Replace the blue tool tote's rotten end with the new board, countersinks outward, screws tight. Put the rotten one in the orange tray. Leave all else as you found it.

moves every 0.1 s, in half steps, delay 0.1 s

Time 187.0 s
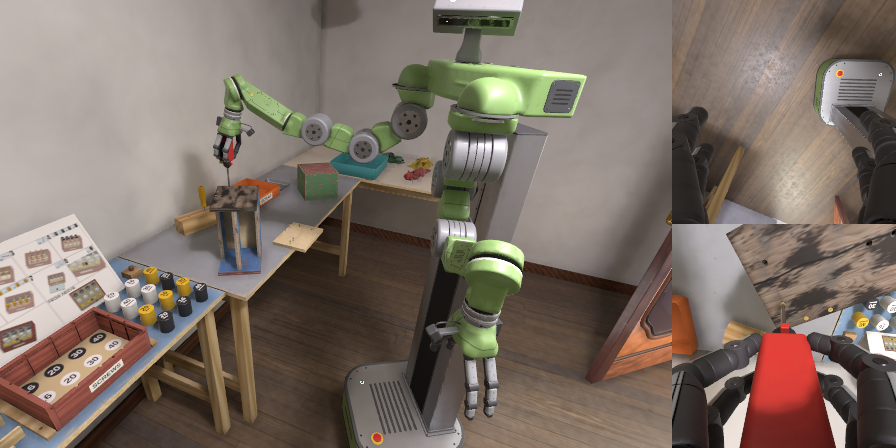C528 R400601563475597505480500402035t519476645i518527645m482524645r482475645e485569546 L567640362500600500482500598126t518574647i518426647m482426647r482574647e577606433

R497540501
R497540501
R497540501
R497540501
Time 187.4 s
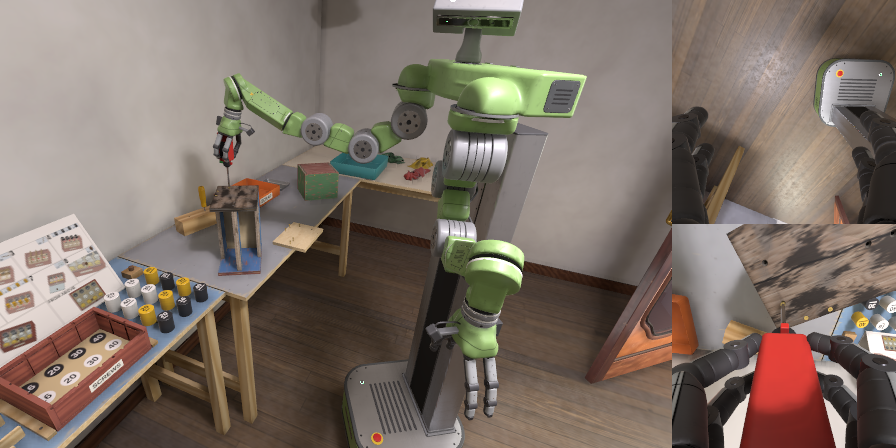C528 R400601562475597505480500402035t519476645i518527645m482524645r482475645e485568546 L567640362500600500482500598126t518574647i518426647m482426647r482574647e577606433

R497540503
R497540503
R497540501
R497540501
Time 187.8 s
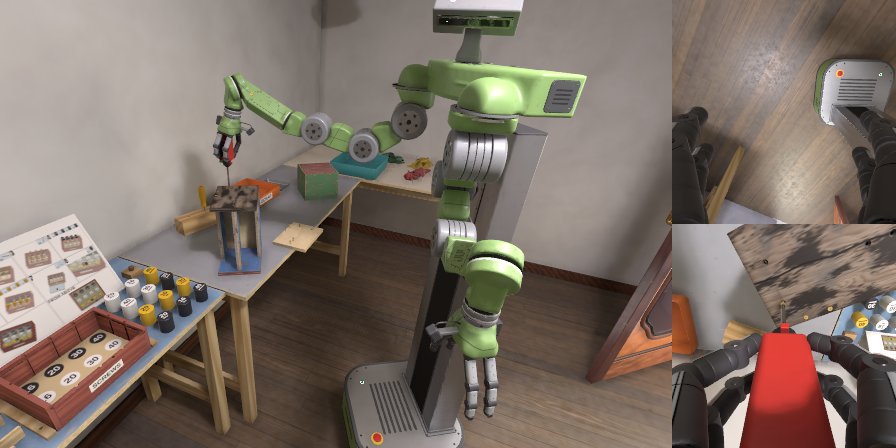C528 R400600563475597505480500402035t519476645i518527645m482524645r482475645e485568546 L567640362500600500482500598126t518574647i518426647m482426647r482574647e577606433

R497540501
hold
hold
R497540501
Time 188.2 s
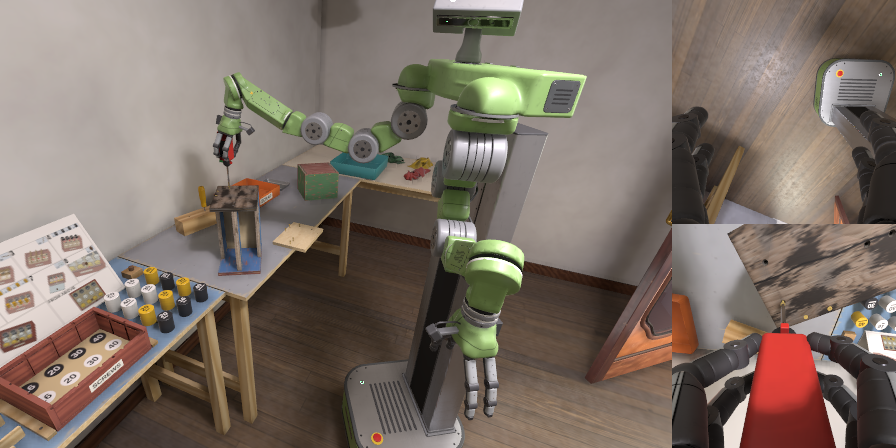C528 R400600562475597505480500402035t519476645i518527645m482524645r482475645e485568546 L567640362500600500482500598126t518574647i518426647m482426647r482574647e577606433

hold
hold
hold
hold
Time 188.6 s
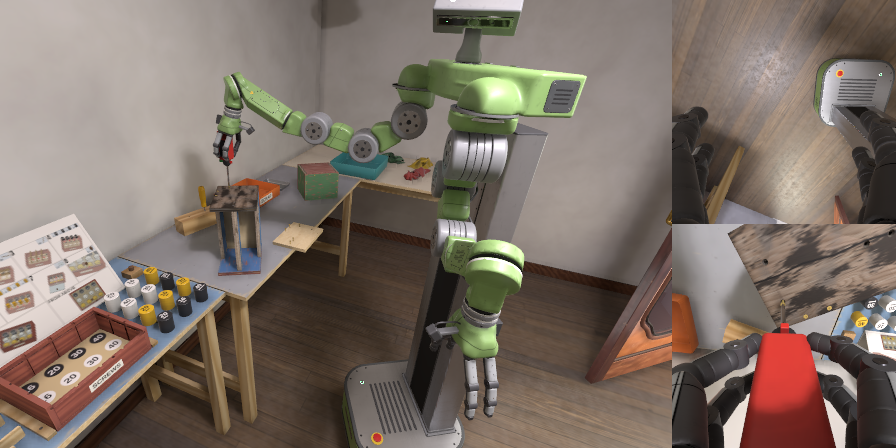C528 R400600562475597505480500402035t519476645i518527645m482524645r482475645e485568546 L567640362500600500482500598126t518574647i518426647m482426647r482574647e577606433

hold
R497544503
R497544503
R497544503
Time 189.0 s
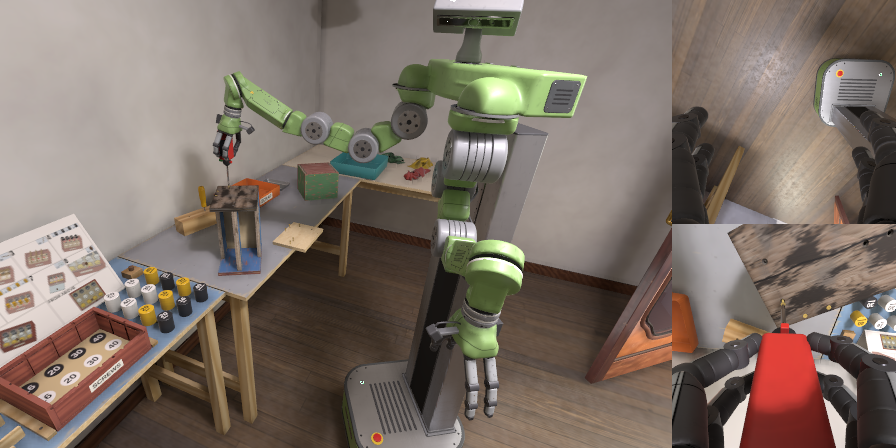C528 R400599562475597505480500402035t519476645i518527645m482524645r482475645e485567546 L567640362500600500482500598126t518574647i518426647m482426647r482574647e577606433

hold
hold
hold
R499532504
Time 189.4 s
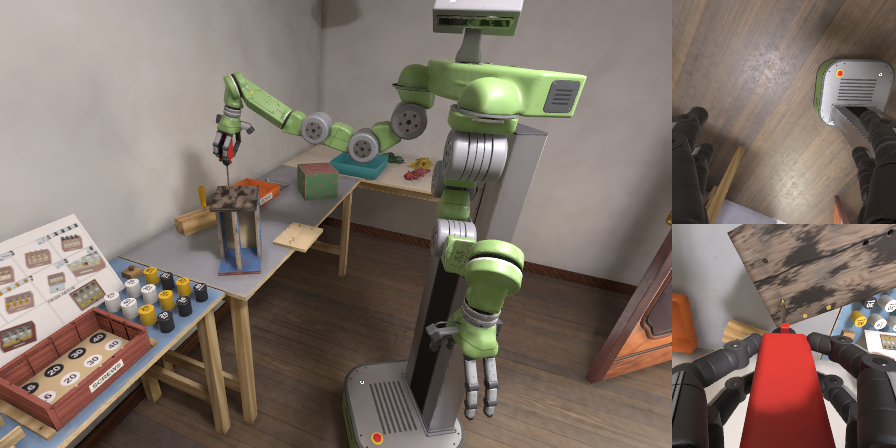C528 R400599562475597505480500402035t519476645i518527645m482524645r482475645e485567546 L567640362500600500482500598126t518574647i518426647m482426647r482574647e577606433

R499520504
R497510503
R499500504
R501496503
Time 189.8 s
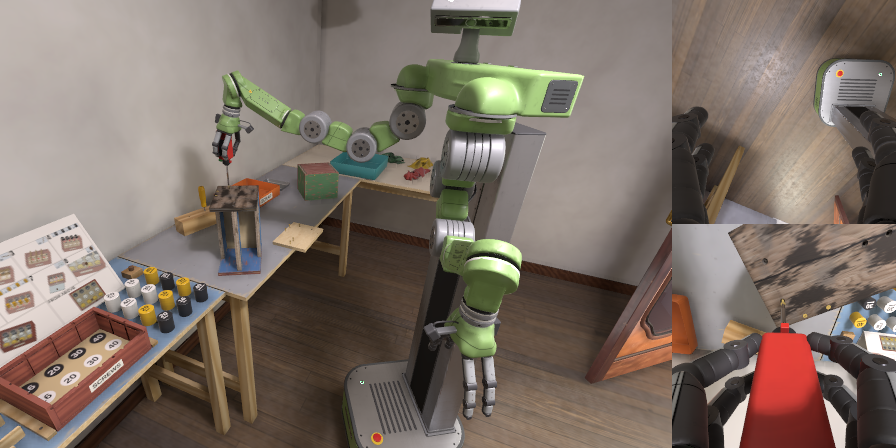C528 R399599563477597504481500402035t519476645i518527645m482524645r482475645e485566546 L566640362500600500482500598126t518574647i518426647m482426647r482574647e577606433

R504490501
R506480500
R506470500
R505464498
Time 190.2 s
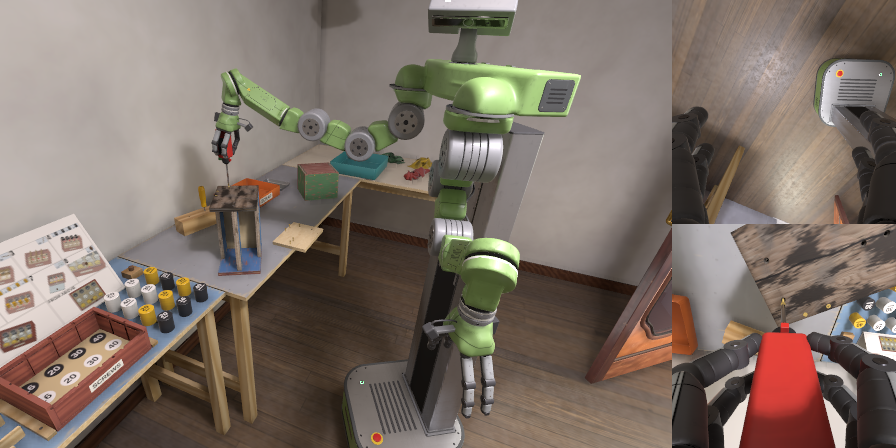C528 R399597563477597504481500402035t519476645i518527645m482524645r482475645e484564546 L566640362500600500482500598126t518574647i518426647m482426647r482574647e577605433

R505462498
R503474499
hold
hold
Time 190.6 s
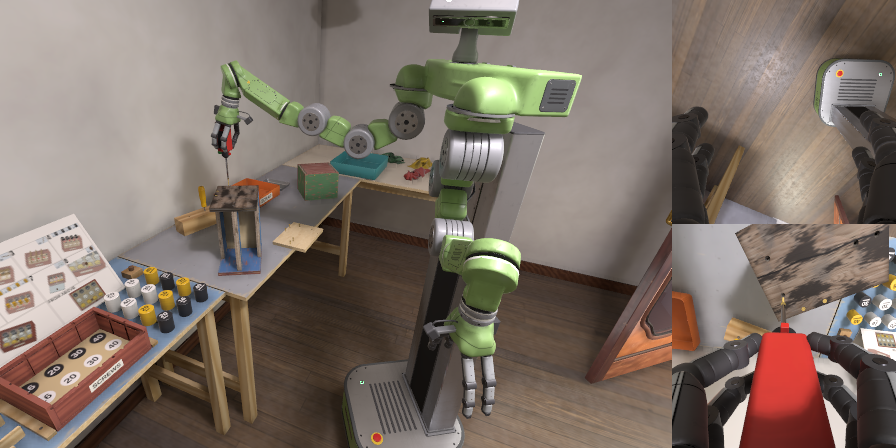C528 R399592563477597504481499402035t519476645i518527645m482524645r482475645e484560546 L566640362500600500482500598126t518574647i518426647m482426647r482574647e577605433

R504498499
hold
hold
R517496506500502500500
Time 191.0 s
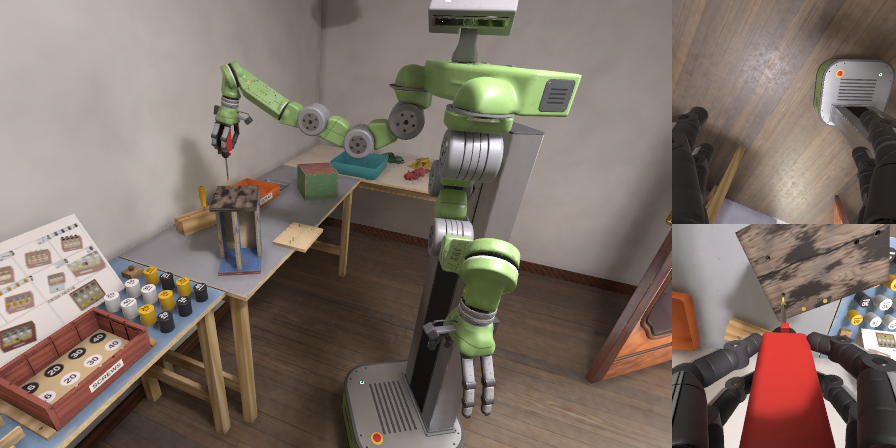C528 R399592563477597504481499402035t519476645i518527645m482524645r482475645e484560546 L566640362500600500482500598126t518574647i518426647m482426647r482574647e577605433

R535496516500506500500
R557496531500512500500
R578496544500516500500
R591500553501518498500
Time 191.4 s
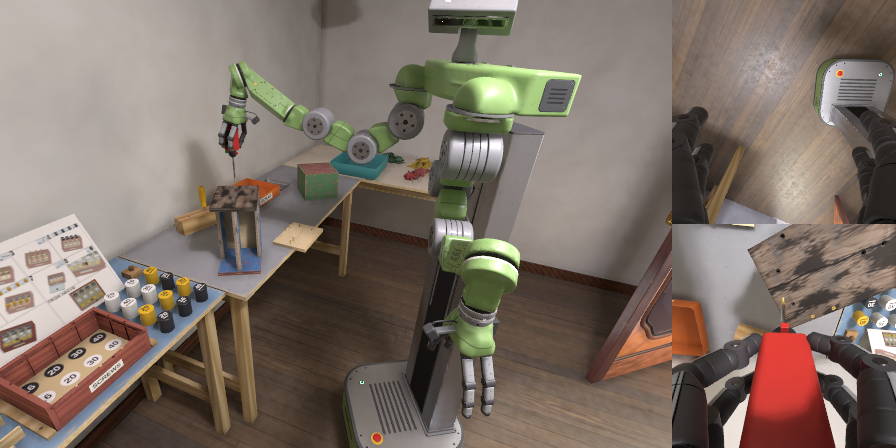C528 R405592566477597505477499403035t519476645i518527645m482524645r482475645e488563548 L566640362500600500482500598126t518574647i518426647m482426647r482574647e577605433

R595508555501520498500
R590524553501518498500
R581542548501518498500
R574556543499516496500
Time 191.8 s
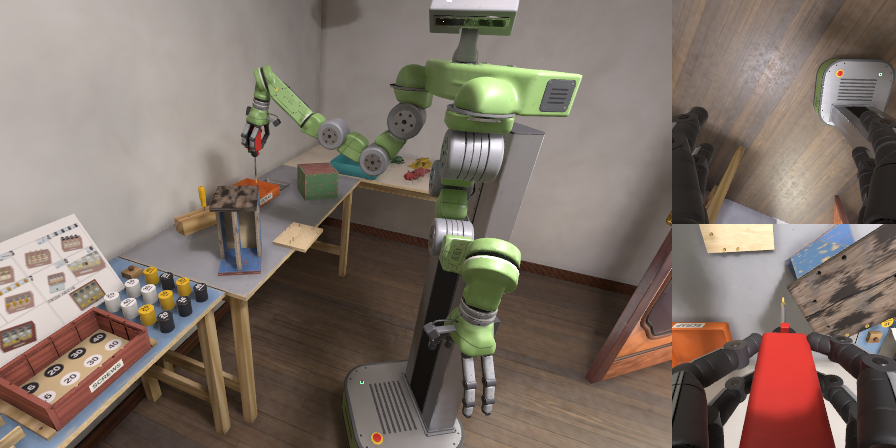C528 R425595579477597509463500407035t519476645i518527645m482524645r482475645e501572551 L566640362500600500482500598126t518574647i518426647m482426647r482574647e577605433

R570566542499516496500
R570570542499516497500e554554504
R570572542501514498500
R570570542501514498500
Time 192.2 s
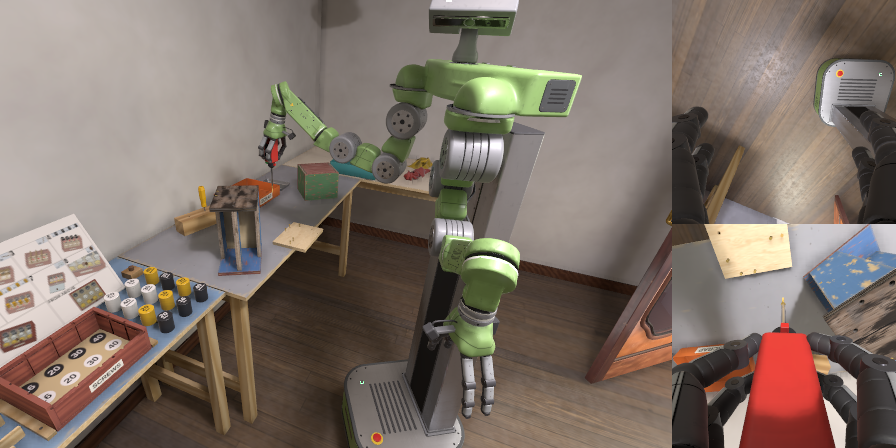C528 R439609588479597511453500412035t519476645i518527645m482524645r482475645e512584552 L566640362500600500482500598126t518574647i518426647m482426647r482574647e577606433

R569568539501514498500
R569568539501514498500
R569570539500516500500
R566570540500516500500
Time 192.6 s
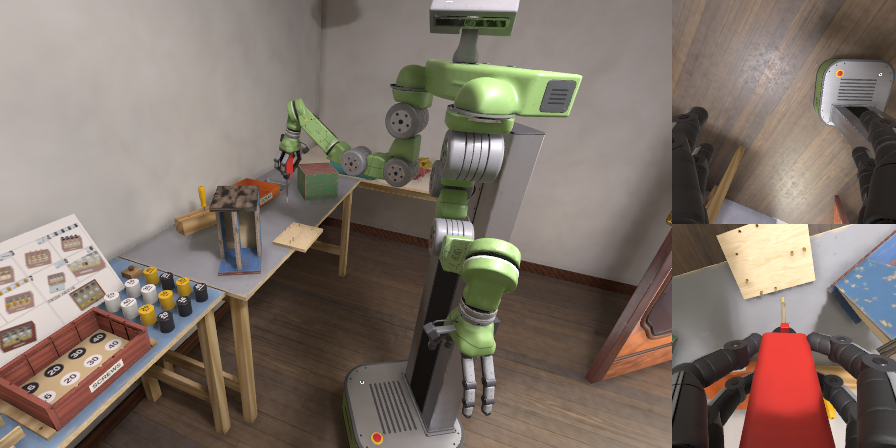C528 R453624597481597513444500417035t519476645i518527646m482524645r482475645e523596552 L566640362500600500482500598126t518574647i518426647m482426647r482574647e577606433

R566568540501514498500
R568568541501514498500
R569568539500514500500
R565566538500514500500
